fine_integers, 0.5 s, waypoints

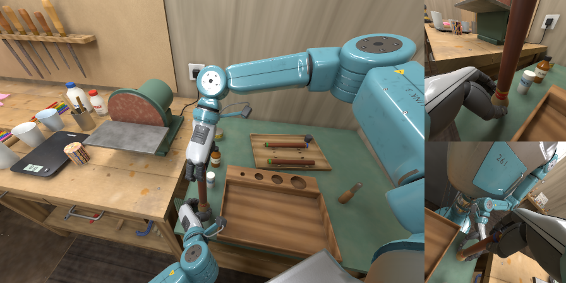R 390 -107 231, 2 1 -100, -70 71 -1, 16, tips 14 31 124, 22 62 125, 4 63 125. L 395 -98 29, 45 -60 -67, -80 -60 0, 33, tips 15 -19 124, 21 -67 125, 5 -68 125. Base. Head -22 44. Camera 132 -31 600, 67 -27 -69, -38 -93 0
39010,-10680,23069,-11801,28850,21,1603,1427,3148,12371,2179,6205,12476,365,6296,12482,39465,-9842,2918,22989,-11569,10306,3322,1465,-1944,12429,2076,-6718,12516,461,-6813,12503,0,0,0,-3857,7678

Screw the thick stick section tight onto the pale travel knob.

39114,-10670,23113,-9295,29828,63,152,1953,6634,10769,2001,4040,11505,450,5022,11905,39482,-9825,2580,23014,-11582,10273,1835,1630,-4926,11540,2002,-4836,11931,493,-5951,12276,-3,69,-3,-3860,7682
